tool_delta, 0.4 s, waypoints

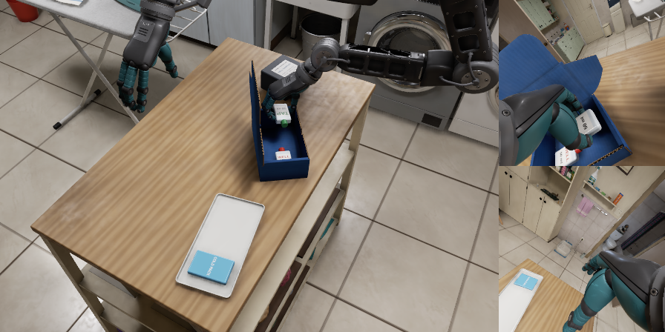R -194 580 705, 0 100 0, -49 0 -87, 96, tips 15 -12 123, 21 106 124, 4 106 125, -13 107 122. L 80 887 977, -1 100 1, 99 1 11, 40, tips 15 -19 124, 21 -74 125, 4 -74 125, -13 -73 122. Base. Camera 1837, -1 76 65, 100 1 0

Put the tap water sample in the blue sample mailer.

R500500500 L497495556501500499485t500486498i500509498m500504499r500502499
